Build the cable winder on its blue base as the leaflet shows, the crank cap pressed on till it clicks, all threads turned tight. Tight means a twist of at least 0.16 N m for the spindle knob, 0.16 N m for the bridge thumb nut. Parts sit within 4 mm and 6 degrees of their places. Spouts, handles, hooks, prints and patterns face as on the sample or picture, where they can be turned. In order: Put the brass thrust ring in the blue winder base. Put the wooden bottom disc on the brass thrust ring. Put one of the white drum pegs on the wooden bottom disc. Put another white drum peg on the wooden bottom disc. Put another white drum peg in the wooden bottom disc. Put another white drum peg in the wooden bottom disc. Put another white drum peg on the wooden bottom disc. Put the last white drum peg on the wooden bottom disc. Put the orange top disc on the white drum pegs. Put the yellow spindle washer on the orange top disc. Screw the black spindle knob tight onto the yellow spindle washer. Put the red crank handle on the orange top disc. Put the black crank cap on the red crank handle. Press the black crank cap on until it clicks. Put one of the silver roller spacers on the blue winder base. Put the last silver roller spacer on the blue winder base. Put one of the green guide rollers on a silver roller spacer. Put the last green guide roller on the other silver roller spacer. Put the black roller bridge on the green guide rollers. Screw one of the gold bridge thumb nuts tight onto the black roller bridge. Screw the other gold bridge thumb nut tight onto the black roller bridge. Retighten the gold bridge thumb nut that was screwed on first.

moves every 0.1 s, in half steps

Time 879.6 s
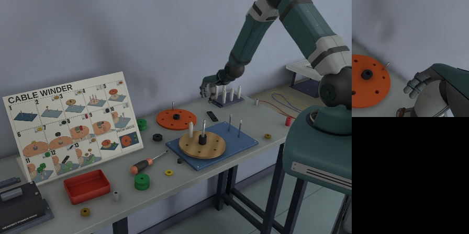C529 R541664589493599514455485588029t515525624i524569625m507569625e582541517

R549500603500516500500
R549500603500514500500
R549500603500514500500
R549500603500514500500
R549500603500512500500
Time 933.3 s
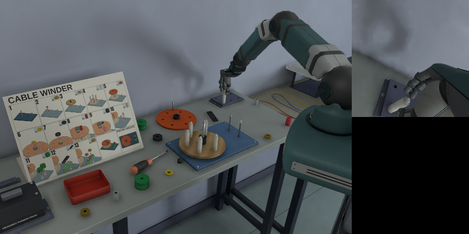C529 R566676630500600500476500597029t515525624i524569625m506569625e594570535

R500516500
hold
hold
hold
Rt500503500i500496500m500496500
hold
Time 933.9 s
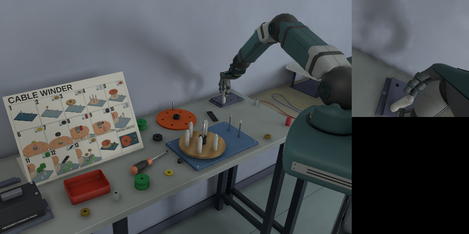C529 R566678630500600500476500597028t515525624i524568625m506568625e594571535

Ri500496500m500495500
Rt500503500i500496500m500495500
Ri500496500m500495500
Rt500503500i500495500m500495500
Rt500503500i500495500m500495500
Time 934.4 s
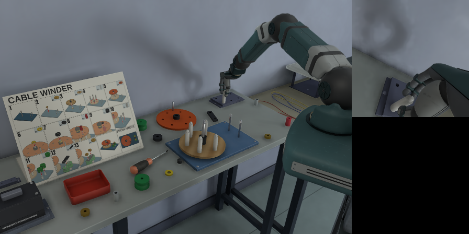C529 R566678630500600500476500597018t515529624i524562625m506561625e593571535

Ri500495500m500495500
Rt500503500i500495500m500495500
Rt500499501i500495500m500499500
Rt500499500m500501500
Rt500508498i499497499m500496498
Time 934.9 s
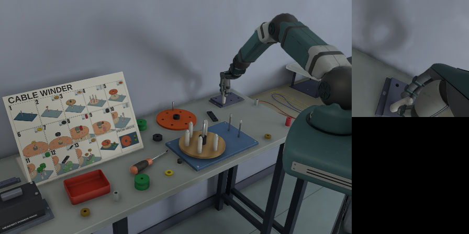C529 R566678630500600500476500597012t515529625i524555626m506557626e594571535

Rt501516496i498496498m500493497
Rt501511497i499498498m500495498
Rt501511497i499496498m499495498
Rt501512496i499494497m499493497
Rt501513496i498493498
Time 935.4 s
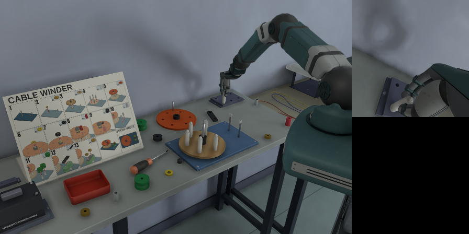C529 R566678630500600500476500597008t515532624i524556625m506556625e594571535

Rt501514496i498492498m500492497
hold
R499492498i499492497
R500476497
R497462484
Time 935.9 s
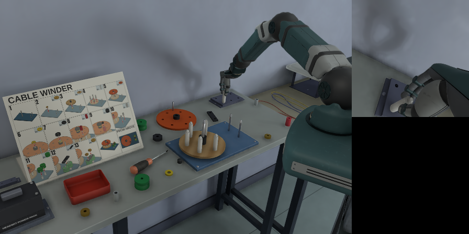C529 R566676630500600500476500597008t515532624i524555625m507555626e594570535

R492456460500498500500
R487462435500496500500
R483470415500494500500t502516495m499492496
R481478403500492500500t502518494i498492497m499491495
R480486399500492500500t502520493i497491497m499490495
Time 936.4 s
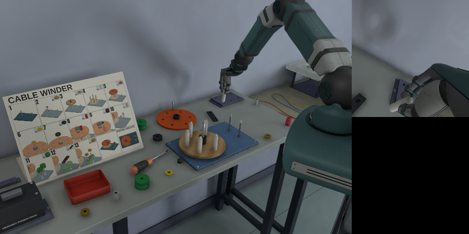C529 R563667612500600501472499596008t515532624i524555625m507555625e592551527

R477492399500490500500i497491496
R477498399500490500500
R477500399500490500500i498490496
R480500399500490500500
R478500398499488498500
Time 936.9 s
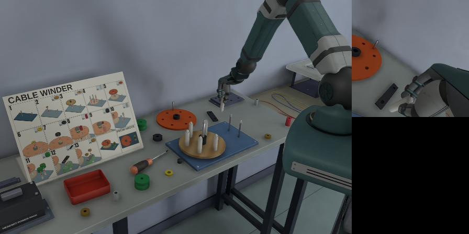C529 R558666585499600502463498593008t516533624i524555625m507555625e589538518

R477500399497488500500
R477500399498488501500
R477502399500486500500
R478502398500484500500
R477504399500484500500
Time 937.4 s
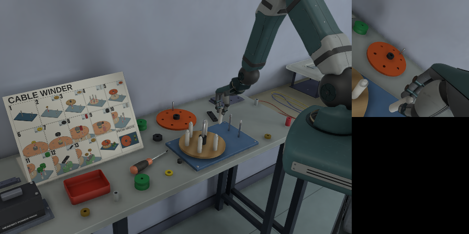C529 R553666558499600503452497588008t516532624i524555625m507555625e584531509

R479506405498484501500
R480508418498486501500
R484510435498488501500
R488512452500490500500
R492512470
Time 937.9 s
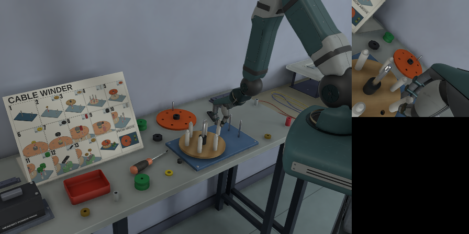C529 R549668539498600503442497581008t516532624i524555625m507555625e578530504

R494508484
R496504493
R497502497500500500500
hold
hold
hold
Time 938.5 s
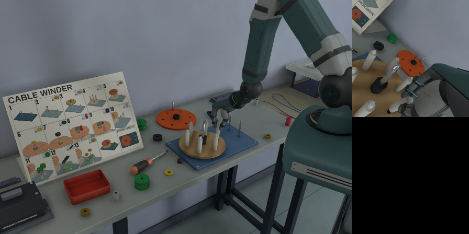C529 R548670537498600502441497581008t516532624i524555625m507555625e577531504

R501500502499498498500i498491496m498489494
R501504502500498497500
R501506502500498497500
R501508502500498497500
R500508500500496497500m500491495
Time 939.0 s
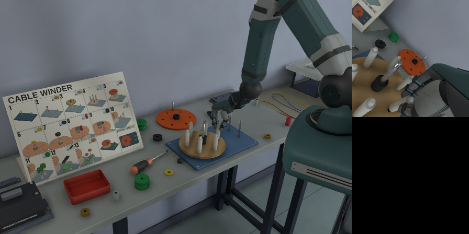C529 R548671537500600502439498579007t516533624i524556625m505554625e576531505

R500510500500496497500
R497510500500496497500
R497510500500496497500
R498508501
R500504500
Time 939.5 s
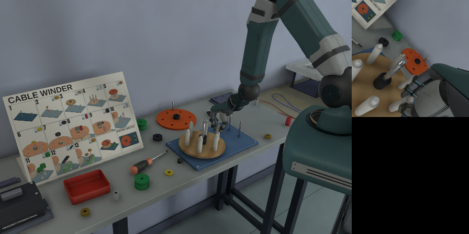C529 R548673537502600502437500578007t516533624i524556625m506554625e575533506

hold
hold
hold
R500502503
R498502507
R498502507
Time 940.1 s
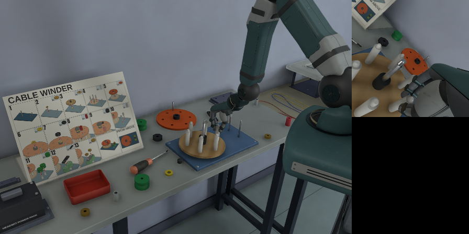C529 R548673538502600502437500578007t516533624i524556625m506554625e575533506

R498502507
hold
hold
R498500501
hold
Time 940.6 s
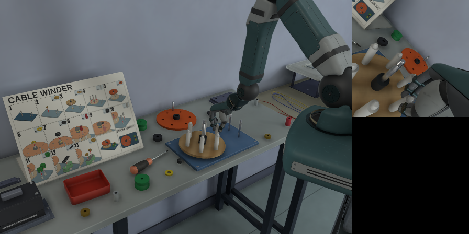C529 R547673538503600502437500578006t516533624i524556625m506554625e575534506

hold
hold
R500504500
R502508499
R503512500
R503514500
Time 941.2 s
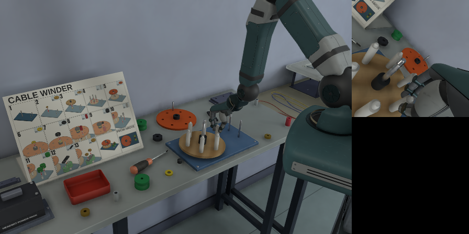C529 R547674538502600503437500578006t516533624i524556625m506554625e575535507

R502510499500500500500t501519493i497490496m500492496
hold
hold
hold
R500500500t500510497i499494498m499496498
R499494498t499500500i500499500m500499500
